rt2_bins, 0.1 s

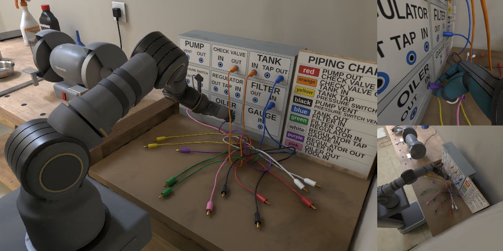R 655 -5 64, 70 -5 -71, -7 -100 0, 2, tips 10 28 104, 14 48 106, 6 38 53. Base. Camera -118 -407 550, 69 51 -51, 59 -81 -1

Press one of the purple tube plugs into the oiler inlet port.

0 130 129 128 128 128 125 255 128 128 128 128 128 128 128 128 128 128 128 128
